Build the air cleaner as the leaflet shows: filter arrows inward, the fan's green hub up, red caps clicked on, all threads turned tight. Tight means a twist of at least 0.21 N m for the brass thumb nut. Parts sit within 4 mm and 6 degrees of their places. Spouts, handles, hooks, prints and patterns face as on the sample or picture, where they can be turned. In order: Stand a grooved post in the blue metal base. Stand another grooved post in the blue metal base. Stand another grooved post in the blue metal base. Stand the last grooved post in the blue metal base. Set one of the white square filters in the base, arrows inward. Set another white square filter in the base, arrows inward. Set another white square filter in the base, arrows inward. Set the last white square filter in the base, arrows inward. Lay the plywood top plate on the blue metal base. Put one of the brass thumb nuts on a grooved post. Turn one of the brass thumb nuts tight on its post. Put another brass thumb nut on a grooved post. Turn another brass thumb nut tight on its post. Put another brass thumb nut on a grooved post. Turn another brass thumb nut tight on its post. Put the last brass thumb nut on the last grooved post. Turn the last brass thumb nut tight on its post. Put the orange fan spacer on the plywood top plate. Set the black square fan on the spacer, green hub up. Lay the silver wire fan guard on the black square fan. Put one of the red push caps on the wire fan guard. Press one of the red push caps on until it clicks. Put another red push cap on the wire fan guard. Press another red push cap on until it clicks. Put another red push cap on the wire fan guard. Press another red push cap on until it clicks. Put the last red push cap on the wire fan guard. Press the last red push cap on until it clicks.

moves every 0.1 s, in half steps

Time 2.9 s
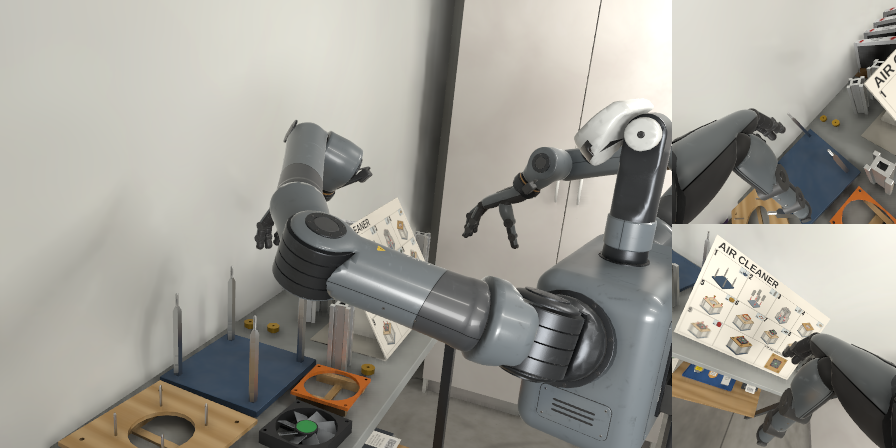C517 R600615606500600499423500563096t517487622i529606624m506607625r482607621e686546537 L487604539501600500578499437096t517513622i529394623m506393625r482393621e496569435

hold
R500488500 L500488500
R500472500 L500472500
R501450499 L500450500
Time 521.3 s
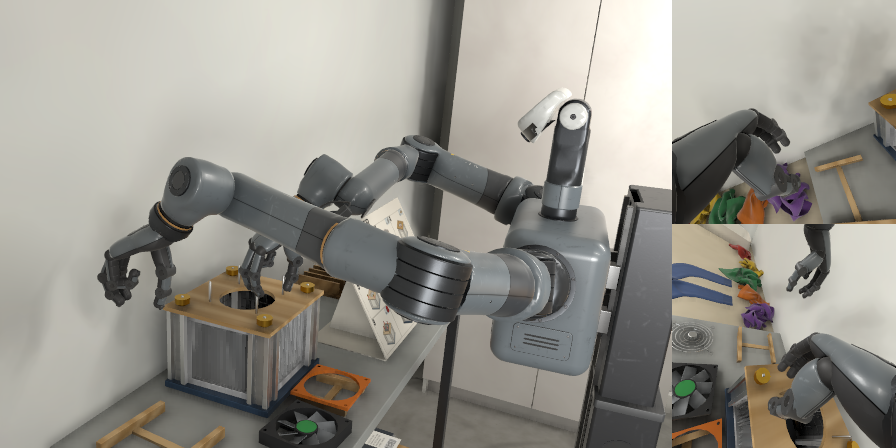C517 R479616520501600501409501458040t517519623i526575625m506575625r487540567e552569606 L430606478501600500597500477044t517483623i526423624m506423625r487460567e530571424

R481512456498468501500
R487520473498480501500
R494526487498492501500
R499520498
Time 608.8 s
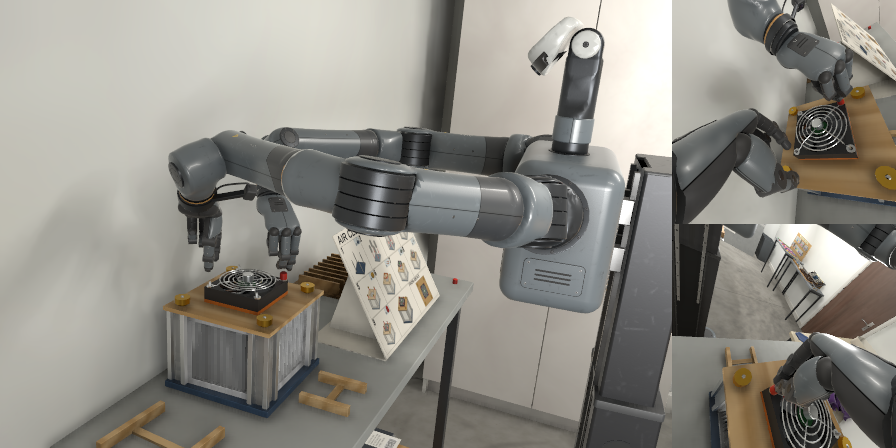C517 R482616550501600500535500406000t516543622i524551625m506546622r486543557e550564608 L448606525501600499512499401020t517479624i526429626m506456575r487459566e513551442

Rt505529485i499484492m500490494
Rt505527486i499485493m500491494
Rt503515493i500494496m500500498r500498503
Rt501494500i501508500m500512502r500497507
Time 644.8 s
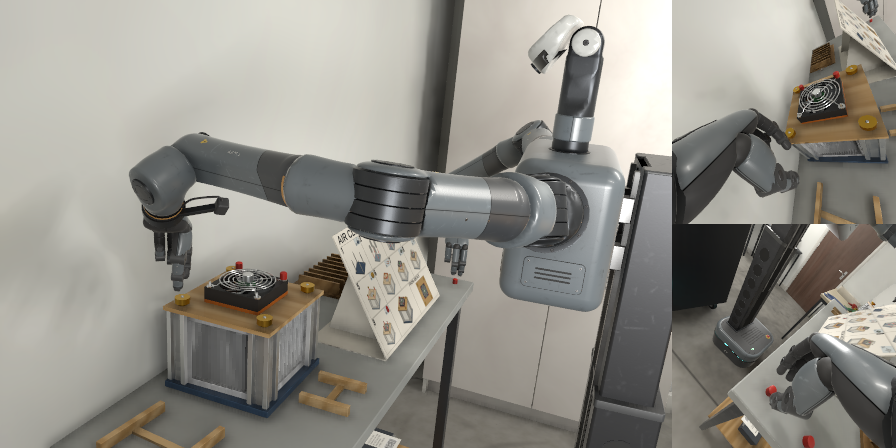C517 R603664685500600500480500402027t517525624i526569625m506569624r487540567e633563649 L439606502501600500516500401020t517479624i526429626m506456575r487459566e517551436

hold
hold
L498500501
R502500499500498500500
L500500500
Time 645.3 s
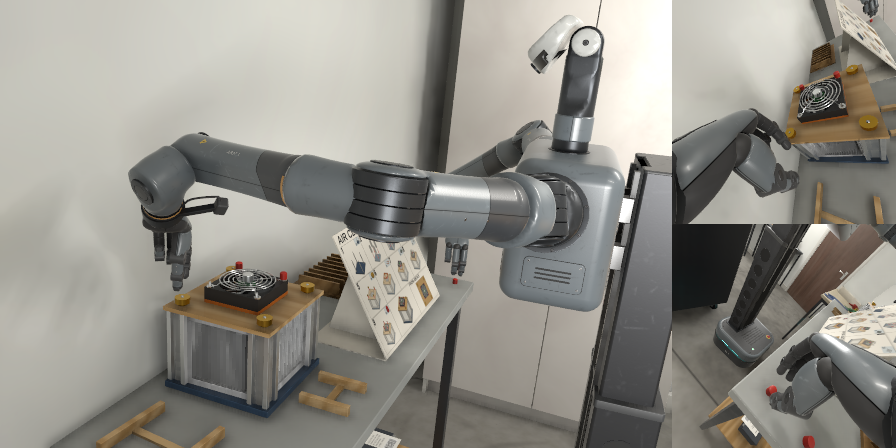C517 R603664685500600500481500402027t517525624i526569625m506569624r487540567e633563649 L439606502501600500516500401020t517479624i526429626m506456575r487459566e517551436

R500500500
hold
R500508500
R500524500
R500534500
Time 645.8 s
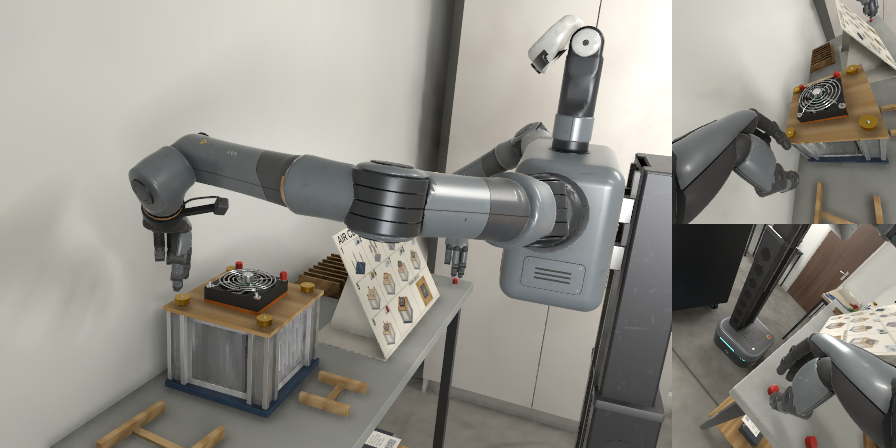C517 R603667685500600500481500402027t517525624i526569625m506569624r487540567e632565649 L439606502501600500516500401020t517479624i526429626m506456575r487459566e517551436

R500534500
R500522500
R500510500500500500500
hold
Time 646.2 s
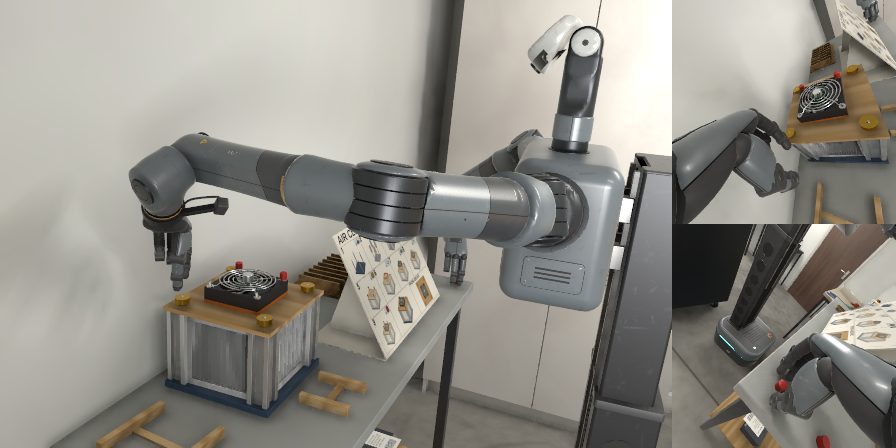C517 R603672685500600499481500402027t517525624i526569625m506569624r487540567e631569649 L439606502501600500516500401020t517479624i526429626m506456575r487459566e517551436

hold
hold
Rt500505500i500495500m500495500
hold
Rt500505500i500495500
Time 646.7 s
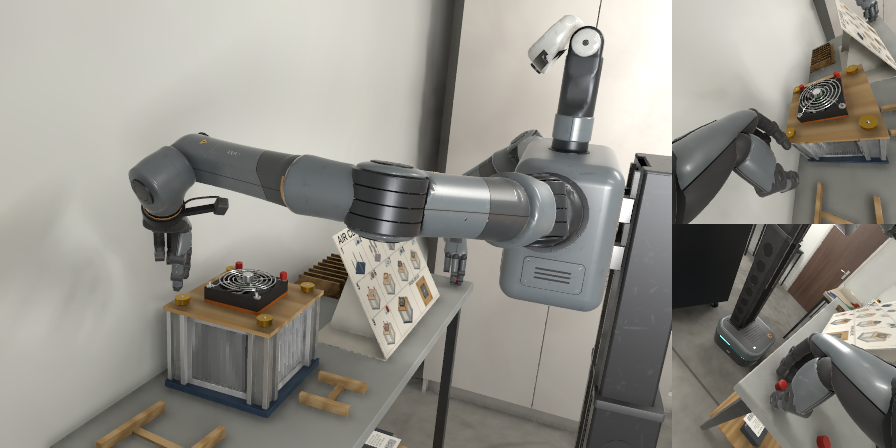C517 R603672685500600499481499402023t517527624i525567625m506567624r487540567e631569649 L439606502501600500516500401020t517479624i526429626m506456575r487459566e517551436

Rt500504500i500495500m500495500
Rt500504500i500495500m500495500
Rt500504500i500495500m500495500
Rt500504500i499495500m500495500
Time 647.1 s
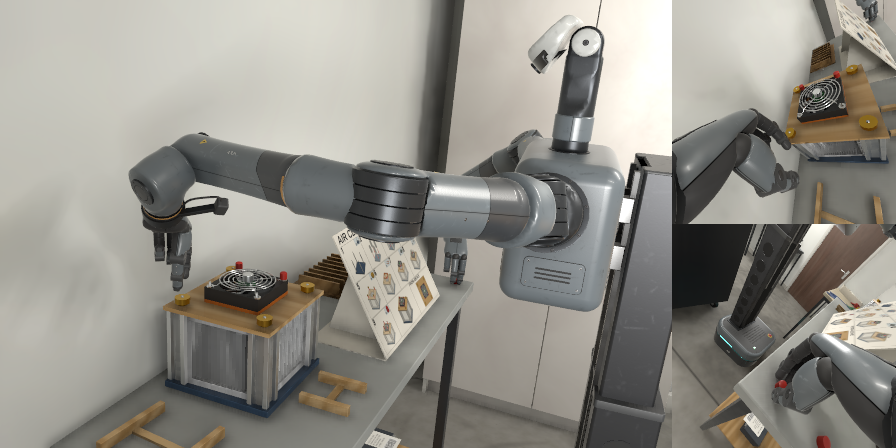C517 R603672685500600499481500402011t517533624i525560625m506560625r487540567e631569649 L439606502501600500516500401020t517479624i526429626m506456575r487459566e517551436

Rt500504500i500495500m500495500
Rt500499500i499494500m500501500
Rt500504499i500498499m500498499
Rt501512496i500496498m500495497r500500498
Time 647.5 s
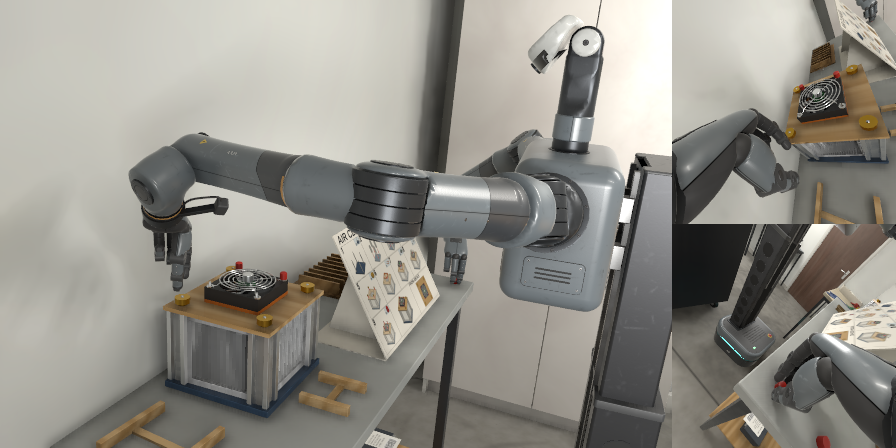C517 R603672685500600499481500402009t517532624i524556625m506559625r487540567e631569649 L439606502501600500516500401020t517479624i526429626m506456575r487459566e517551436

Rt501517495i500495497m500493497r500500497
Rt501515495
Ri500494498m500493497r500500497
Rr500500497
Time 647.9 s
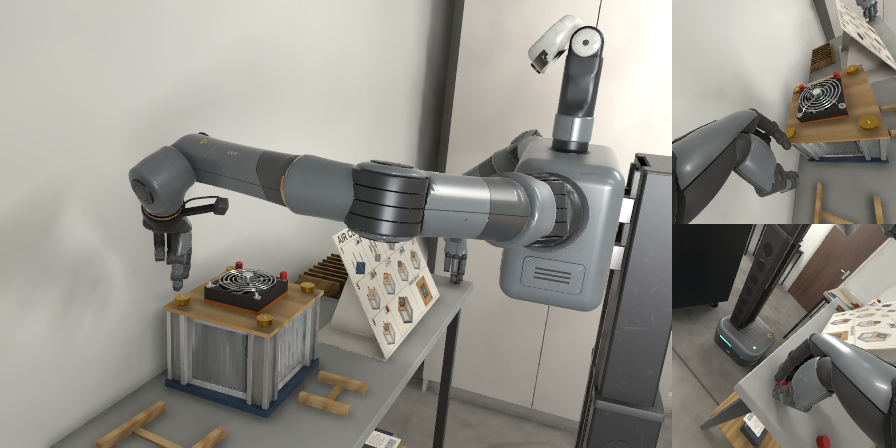C517 R603672685500600499481500402005t517536623i524556624m506559625r487540563e631569649 L439606502501600500516500401020t517479624i526429626m506456575r487459566e517551436

Rm500492497
Rt501512496r500500497
R499490498
R499470498
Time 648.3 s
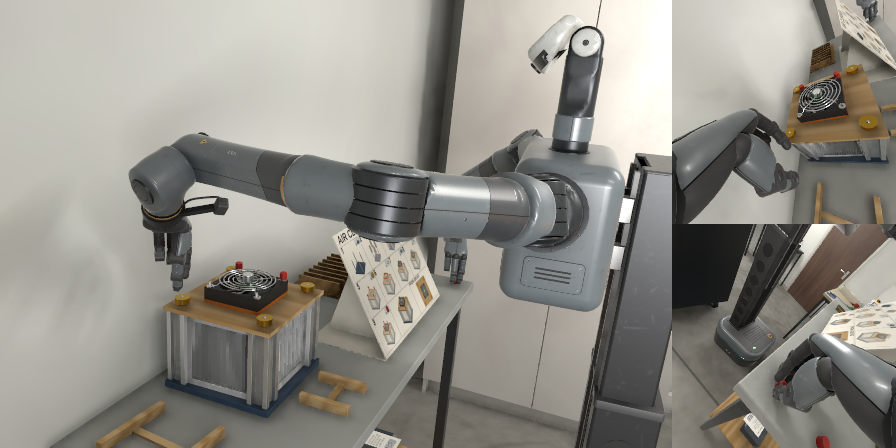C517 R603671685500600499481499402005t517536623i524556624m506559625r487540560e631568649 L439606502501600500516500401020t517479624i526429626m506456575r487459566e517551436

R500444500500502500500r500501498
R500420500500504500500
R500404500
R502398499499504498500t501513496i499493498r500501498
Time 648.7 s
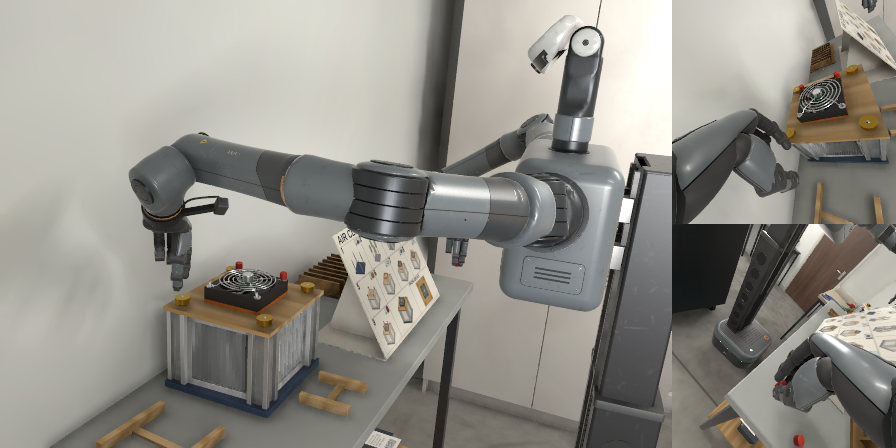C517 R603655685501600500479500402005t517536623i524556624m506559625r487541558e636556648 L439606502501600500516500401020t517479624i526429626m506456575r487459566e517551436

R499396498498504501500t501515495i499492497m500491496
R499396498498504501500t502517494i499491497m500490495r500501499
R492398488498504501500t502518493
R484406470499506498500m500489495r500501500
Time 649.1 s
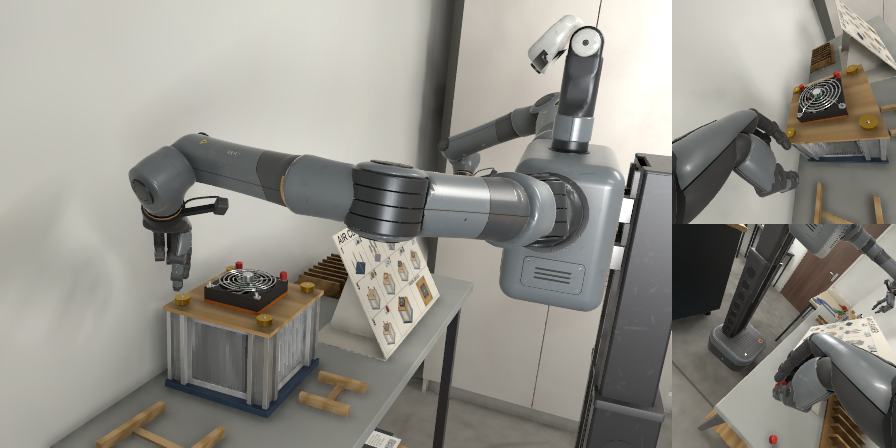C517 R602633684500600500476500403004t517536623i524555625m506558625r487542557e641542643 L439606502501600500516500401020t517479624i526429626m506456575r487459566e517551436

R471424448499506498500
R459452427498506501500
R451476415498506501500e522466472
R449492411498506501500
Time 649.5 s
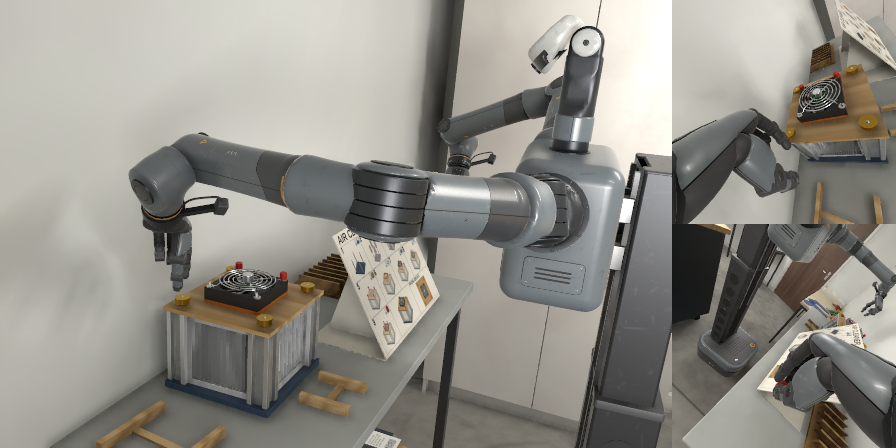C517 R594621670501600500472500404004t517536623i524555625m506558625r486543556e645532636 L439606502501600500516500401020t517479624i526429626m506456575r487459566e517551436

R448498409498506501500
R448500409500506500500
R447500408500506500500
R447500408498506501500
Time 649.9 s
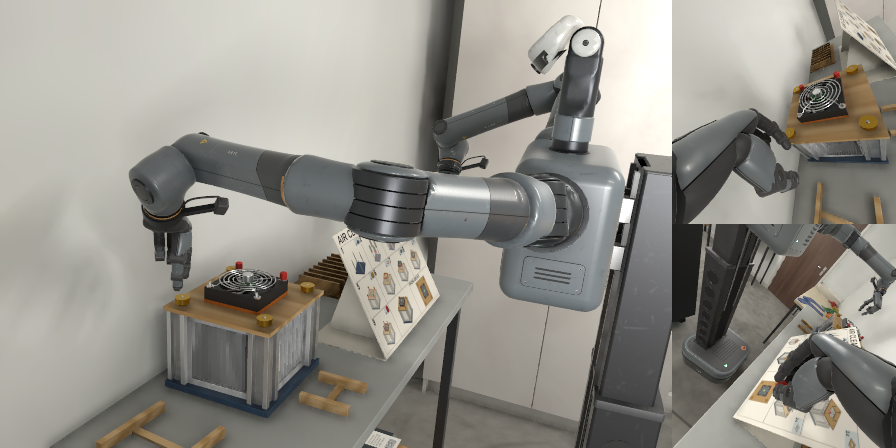C517 R582621650502600500468501405004t517536623i524555625m506558625r486543557e648528632 L439606502501600500516500401020t517479624i526429626m506456575r487459566e517551436

R448500409
R448500409498504501500
R448500409498506501500
R448500409499506503500
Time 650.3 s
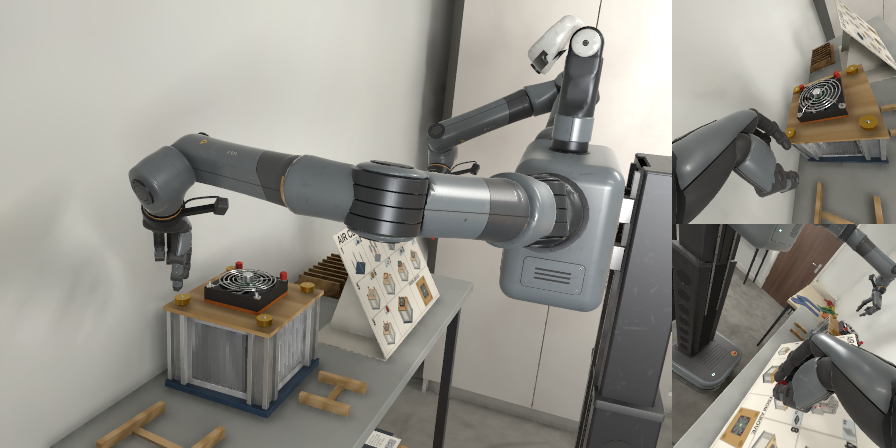C517 R571621629502600499464500407004t517536623i524555625m506558625r486543557e647528633 L439606502501600500516500401020t517479624i526429626m506456575r487459566e517551436

R448500409501506502500
R447500408500506500500
R447500408498506501500
R445498411499506503500
